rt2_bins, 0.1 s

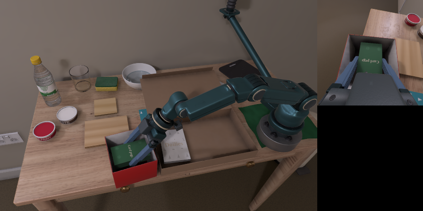R 538 -121 73, 64 -8 -77, -13 -99 0, 65. Camera 641 259 676, -32 -62 -71, -90 44 2

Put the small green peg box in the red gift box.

0 128 128 127 128 128 128 54
